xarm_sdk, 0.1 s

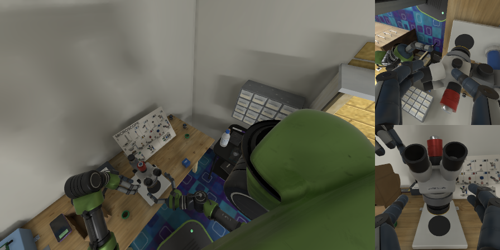R 382 -65 971, 96 27 -4, 27 -96 4, 110, tips 0 -64 145, 12 63 146, -12 63 146. L 425 37 1049, -25 -52 -82, 90 19 -39, 51, tips 0 34 146, 12 -33 147, -12 -33 147. Base. Camera 95 -47 1707, 55 -40 -73, -59 -81 0
right.set_servo_cartesian([382.4, -65.0, 971.0, 134.2, -86.4, 61.7])
right.set_gripper_position(740)
right.move_thumb(0.0, -63.9, 145.2)
right.move_index(11.5, 62.9, 146.3)
right.move_middle(-11.5, 63.0, 146.5)
left.set_servo_cartesian([424.6, 36.7, 1049.0, -154.4, 24.7, 113.0])
left.set_gripper_position(341)
left.move_thumb(0.0, 34.5, 145.8)
left.move_index(11.5, -33.3, 147.1)
left.move_middle(-11.5, -33.0, 146.7)
base.move(0.0, 0.0, 0.0)

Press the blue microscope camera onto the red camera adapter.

right.set_servo_cartesian([378.7, -67.2, 970.9, 126.6, -86.3, 69.2])
right.set_gripper_position(742)
right.move_thumb(0.0, -64.2, 145.1)
right.move_index(11.5, 63.6, 146.2)
right.move_middle(-11.5, 63.8, 146.3)
left.set_servo_cartesian([421.8, 38.3, 1046.5, -153.1, 24.6, 113.6])
left.move_thumb(0.0, 34.8, 145.3)
left.move_index(11.5, -33.6, 147.1)
left.move_middle(-11.5, -32.8, 146.7)
base.move(-0.1, -0.1, 0.0)
